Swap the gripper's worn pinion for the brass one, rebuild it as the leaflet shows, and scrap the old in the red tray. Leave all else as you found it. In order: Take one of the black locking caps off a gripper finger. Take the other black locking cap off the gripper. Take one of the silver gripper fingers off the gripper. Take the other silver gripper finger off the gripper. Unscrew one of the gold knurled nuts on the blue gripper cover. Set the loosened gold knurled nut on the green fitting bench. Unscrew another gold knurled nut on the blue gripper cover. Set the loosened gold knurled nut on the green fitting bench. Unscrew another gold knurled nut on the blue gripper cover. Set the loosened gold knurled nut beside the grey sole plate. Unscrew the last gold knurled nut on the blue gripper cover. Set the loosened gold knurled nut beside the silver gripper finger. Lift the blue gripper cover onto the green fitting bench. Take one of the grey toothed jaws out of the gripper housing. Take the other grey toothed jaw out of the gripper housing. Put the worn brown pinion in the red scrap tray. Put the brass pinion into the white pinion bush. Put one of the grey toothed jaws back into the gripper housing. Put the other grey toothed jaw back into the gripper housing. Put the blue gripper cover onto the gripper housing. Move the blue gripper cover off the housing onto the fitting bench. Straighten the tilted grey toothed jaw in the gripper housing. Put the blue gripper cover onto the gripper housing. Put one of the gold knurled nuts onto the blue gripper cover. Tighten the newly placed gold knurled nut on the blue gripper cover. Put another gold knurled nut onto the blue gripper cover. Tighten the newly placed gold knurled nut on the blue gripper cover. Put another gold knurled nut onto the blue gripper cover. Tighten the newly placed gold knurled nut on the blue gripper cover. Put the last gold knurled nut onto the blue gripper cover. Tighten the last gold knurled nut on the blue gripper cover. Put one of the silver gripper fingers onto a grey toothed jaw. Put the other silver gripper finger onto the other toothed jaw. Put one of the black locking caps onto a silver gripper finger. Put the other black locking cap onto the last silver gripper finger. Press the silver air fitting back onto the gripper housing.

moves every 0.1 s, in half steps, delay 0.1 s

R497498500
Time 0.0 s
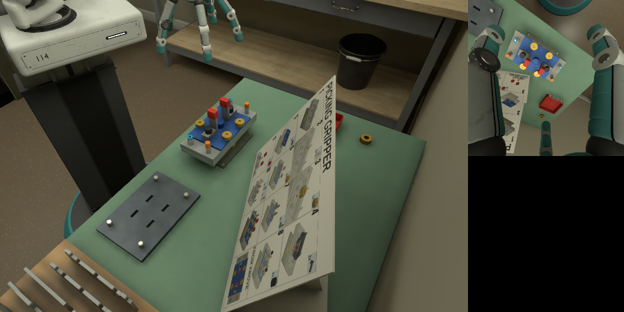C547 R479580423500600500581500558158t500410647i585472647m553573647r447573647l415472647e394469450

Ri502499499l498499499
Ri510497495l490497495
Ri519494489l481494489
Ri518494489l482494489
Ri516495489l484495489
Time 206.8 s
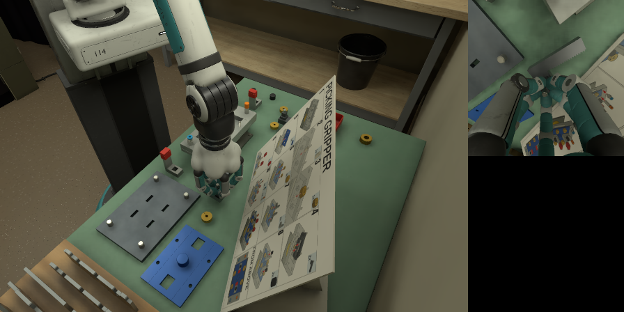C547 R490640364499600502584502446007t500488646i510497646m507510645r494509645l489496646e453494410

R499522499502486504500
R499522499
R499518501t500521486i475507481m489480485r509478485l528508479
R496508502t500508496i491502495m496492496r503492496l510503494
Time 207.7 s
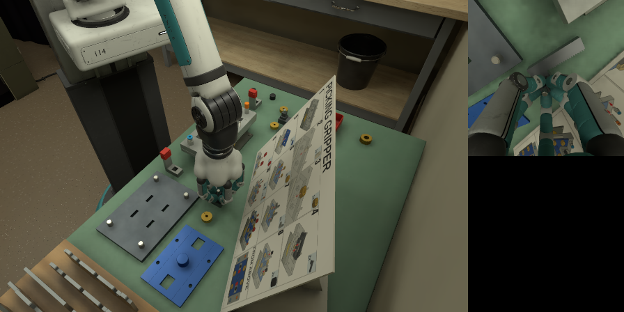C547 R490645364497600502587504451011t500486647i513496646m508511646r493511645l487495647e456498407

Rt500493499i507498499m504506499r495506500l493498499
Rt500493499i508498500m505507500r494507500l492498499
Rt500495500i506498501m504504501r496504501l495499500
Rt500499501m502501502l498500501
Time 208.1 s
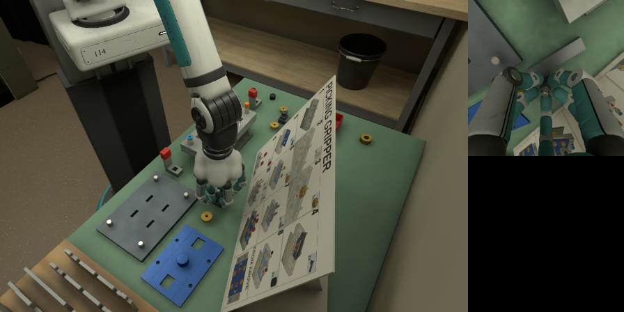C547 R490645364497600503587504451024t500479646i518494645m511517645r488516645l481494646e456499407

Ri500500501m500499501r500500501
hold
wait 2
R497484500
R497468503t500499500i502499500m501501500r499501500l499499500
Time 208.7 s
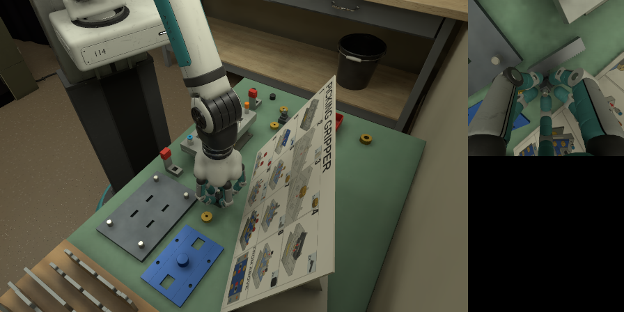C547 R490645364497600503587504451025t500479647i519494647m512516646r488517646l480494647e456499407

R498456514500498500500t500496500i504498500m503504500r498503500l496498500
R498446528500496500500
R496432554497492500500i503499500l497499500
R497426571497490500500
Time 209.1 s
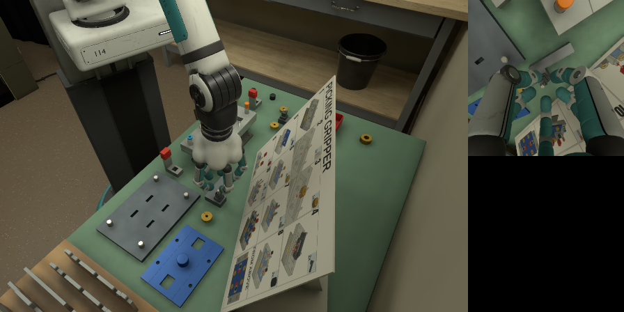C547 R490634368497600502588504453032t500476647i523492647m514519646r486519646l477492647e452492413

R498460540
R498506493
R497540459503506500500
R497542456503506500500
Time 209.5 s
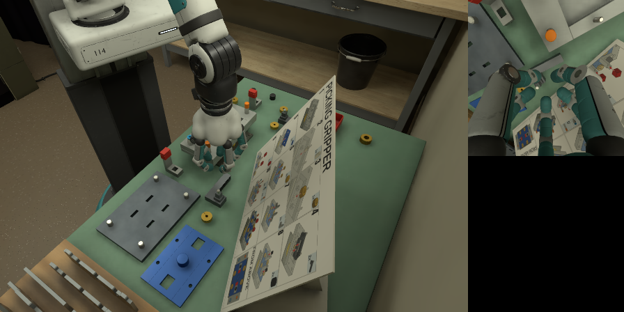C547 R490629373496600501589503455033t500475647i524492647m515520646r486520646l477492647e449486420

R499494507500498500500
R498440567497492500500
R496424601496488499500
R495440608496484499500
